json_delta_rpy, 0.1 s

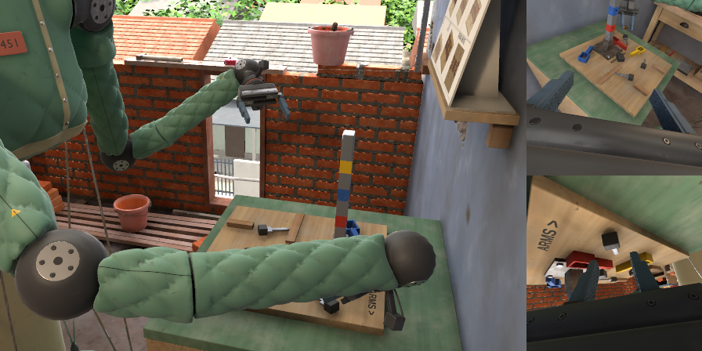R 815 46 75, -57 35 -75, -52 -86 0, 45. L 467 503 251, 62 -66 -41, -73 -68 -1, 110. Camera 969 -678 652, -36 83 -42, 92 40 1

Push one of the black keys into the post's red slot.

{"right": {"position": {"x": -2.9, "y": 1.4, "z": -9.3}}}
